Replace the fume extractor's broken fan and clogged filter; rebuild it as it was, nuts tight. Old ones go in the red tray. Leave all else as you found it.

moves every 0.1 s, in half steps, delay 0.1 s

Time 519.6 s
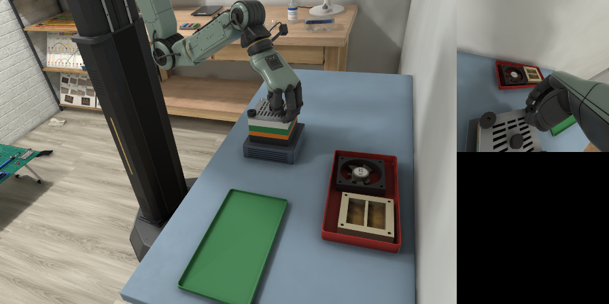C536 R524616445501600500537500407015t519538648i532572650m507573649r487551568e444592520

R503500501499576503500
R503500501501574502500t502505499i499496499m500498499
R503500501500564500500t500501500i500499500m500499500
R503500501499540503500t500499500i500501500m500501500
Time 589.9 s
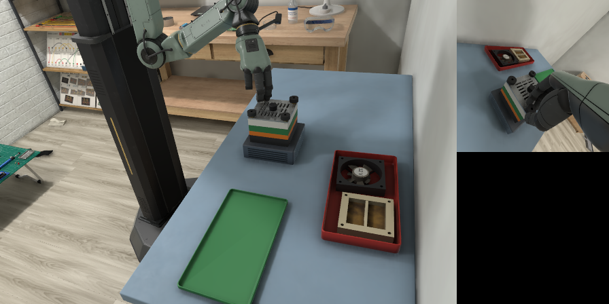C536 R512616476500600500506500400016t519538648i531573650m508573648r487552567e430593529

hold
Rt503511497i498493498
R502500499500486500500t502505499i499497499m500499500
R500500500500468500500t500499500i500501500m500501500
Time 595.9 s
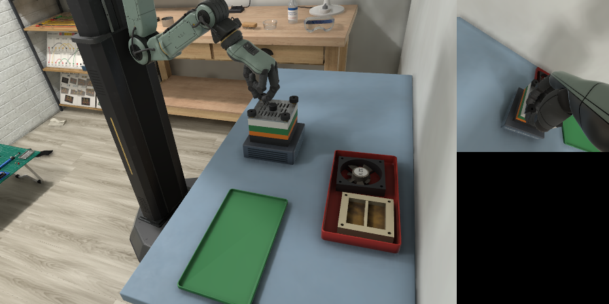C536 R512617476500600501580501441015t519539648i531573650m508572648r487550570e422592537

R501500502498560501500t503516495i498490497m500495498r500501498
R503500501500562500500t503515496i499490497m500496498r500501499
R503500501500566500500t502514496i499491497
R503500501498566501500t502510497i499494498m500497499
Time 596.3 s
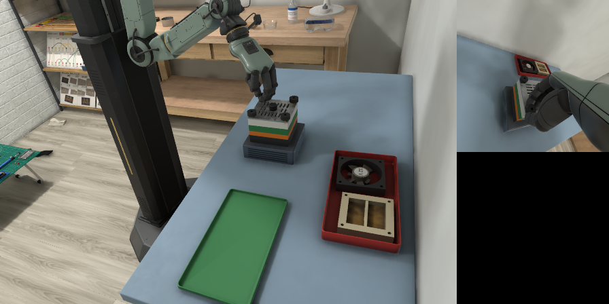C536 R512617476500600501545500410015t519538648i531574650m508572648r487551568e421593534

R503500501499558503500t501503499i499499500m500499500
R503500501501542502500t501500500i499501500m500500501
R500500500501506502500t501500500m500501500
R500500500501470502500t501500500i500501500
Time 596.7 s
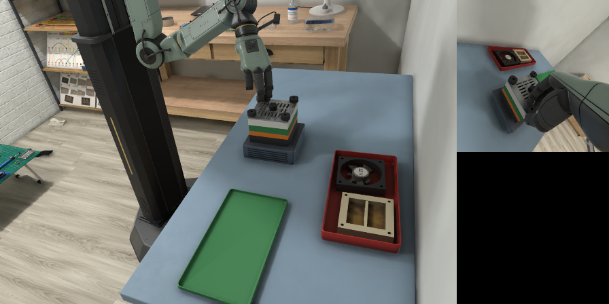C536 R512617476500600500510500401018t518537648i530575650m507573649r487551568e429593530

R500500500500446500500t501500500i500501500m500501500
R500500500500434500500t500497500i500504500m500504500
R500500500499434498500t500496500m500505500
R500500500499438498500
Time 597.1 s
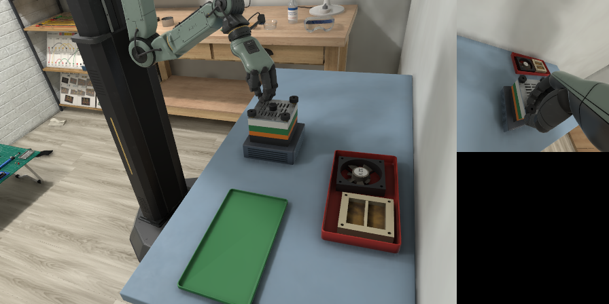C536 R512617476499600500550501414023t519535648i530578650m507576649r487551568e423593533

R498500501502440499500t500499500i500502500m500502500r500498504
R497500499502440499500r500497507
R499500498499440498500m501501501r500497508
R499500498499440498500r500499507
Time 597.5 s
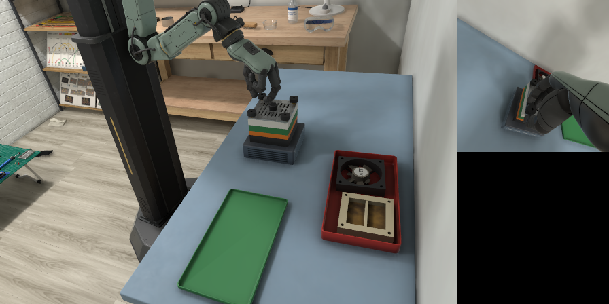C536 R512617476499600500584501445028t519533648i530580650m508579649r487548573e421592537

R499500498500438500500t500499501
R500500500501434502500r500501503
R502500499501430502500
R499500498503430501500t501503500i500497500m500497500
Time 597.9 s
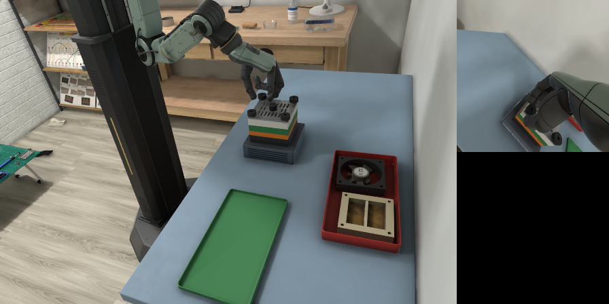C536 R512616476500600499600500491029t519532649i530581650m508580650r487548579e428593534

R499500498503438501500t501507500i500494500m500495500
R499500498501452502500m500494500
R500500500501474502500t500503499i500498499m500498499
R500500500t500510497i500496498m499496498r500500498
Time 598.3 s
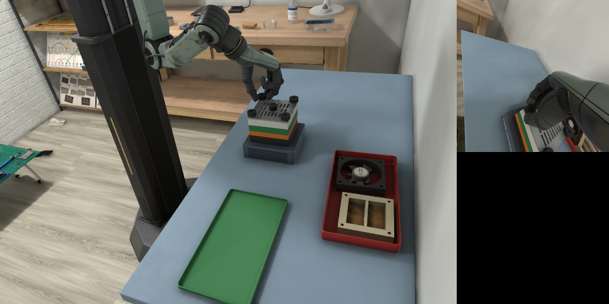C536 R512616476500600499595500533019t520537649i531576650m508575650r487549580e436593524

Rt501517495i499492498m499493497r500500496
Rt501522492i499490497m499491496
R500500500500506500500t502524492i498489497m500490496r500500497
R501500502500526500500t502522492r500500497
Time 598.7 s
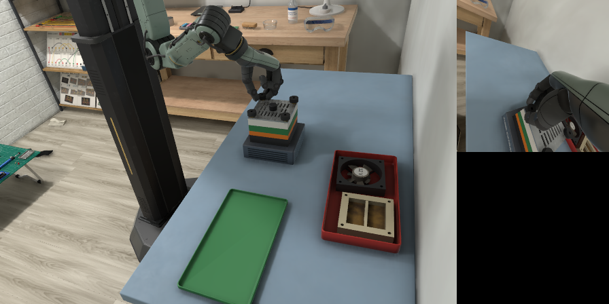C536 R512617476500600500594500533015t520540648i531574649m508573649r487549576e437593523

R501500502500548500500t502520493m500491497r500500497
R501500502500562500500t502519494i499491497m500492497r500500497
R501500502498572501500t501517495i499492498m500493498r500501497
R501500502498570501500t501516495i499493498m500494498r500501497
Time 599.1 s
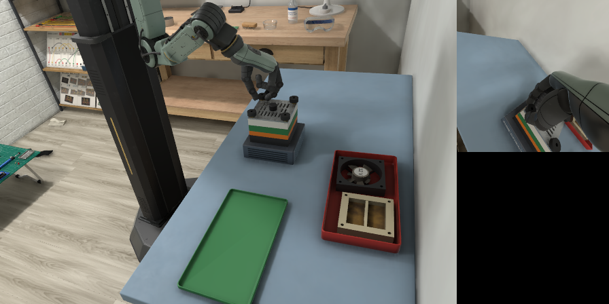C536 R512617476499600501600501496015t519539648i531573649m508573649r487549572e431593530

R501500502497566499500t502514496i498494498m499495498r500501497
R501500502499564498500t502512496i499495498
R500500500499562498500t502511497i499496499m500496498r500501498
R502500499498560501500r500502499
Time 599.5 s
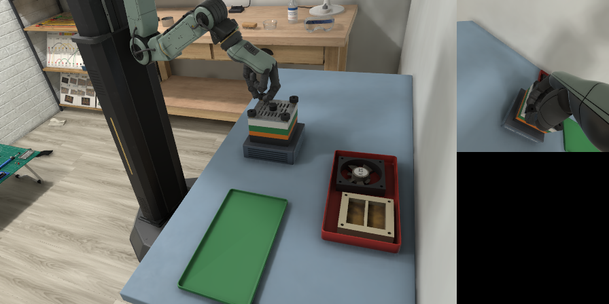C536 R512617476500600501585501448015t519539648i531574649m507573649r487550568e423593537

R503500501498560501500t503513496i499495498m500495498
R502500499500562500500i499494498
R502500499500564500500
R503500501498566501500t502515496m500494498
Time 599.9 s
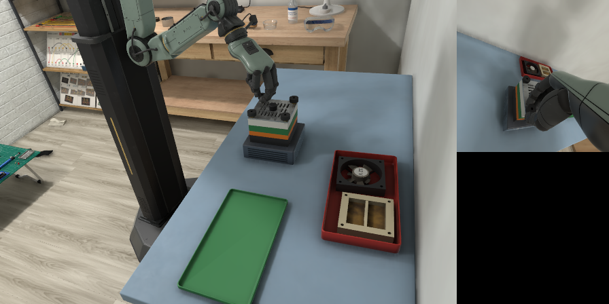C536 R512617476500600501553501415015t520539648i531574649m508573649r487552568e420593535

R503500501498564501500t501510498i499496499m500496499
R502500499501556502500t500501500i500499500m500499500
R502500499501534502500t501499500i500501500m500501500
R502500499501496502500
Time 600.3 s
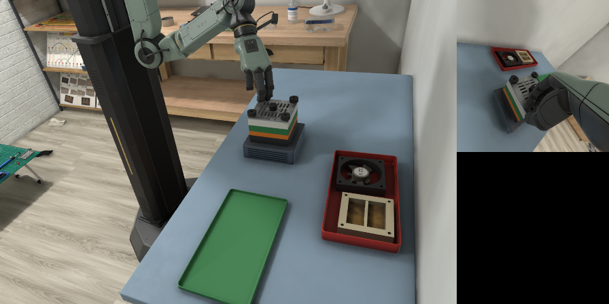C536 R512617476500600500512500401017t518537649i531574650m508574650r487552568e428593530

R500500500501462502500t501500500i500502500m500501500
R497500499500442500500t501500500i500502500m500501500
R498500501500434500500t500497500i500504500m500505500
R500500500499436498500t500496499i500503500
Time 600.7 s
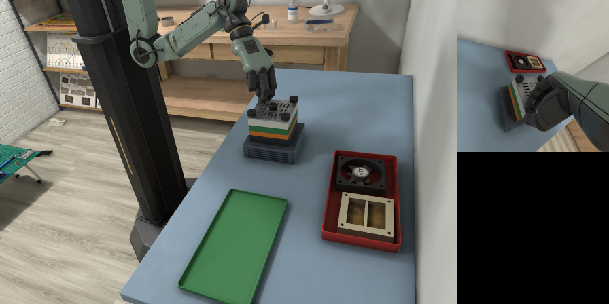C536 R512617476499600500541501409021t520536649i531576649m508575649r487552568e424593532

R500500500499438498500
R499500498500440500500t500498500i500501500r500498505
R499500498502440499500r500499506
R499500498502440499500i500501500m500501500r500499506
